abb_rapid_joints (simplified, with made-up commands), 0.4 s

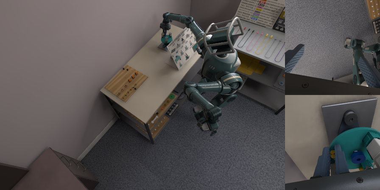R joints 85 89 -104 36 122 -82 -101, 275 -748 108, 21 20 -96, -69 72 0, 11. L joints 104 -7 62 100 69 115 79, 314 475 379, 0 0 -100, 0 -100 0, 110. Torso joints 372. Base. Camera 650 829 1548, 2 -52 -85, -97 21 -15
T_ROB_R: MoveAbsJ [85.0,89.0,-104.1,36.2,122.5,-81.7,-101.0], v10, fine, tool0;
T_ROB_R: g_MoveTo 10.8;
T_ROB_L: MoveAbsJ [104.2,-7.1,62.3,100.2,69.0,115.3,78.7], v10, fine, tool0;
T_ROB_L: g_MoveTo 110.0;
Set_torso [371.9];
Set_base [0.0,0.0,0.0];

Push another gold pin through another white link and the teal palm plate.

T_ROB_R: MoveAbsJ [84.3,88.4,-104.4,34.0,124.0,-82.1,-102.6], v30, fine, tool0;
T_ROB_R: g_MoveTo 6.8;
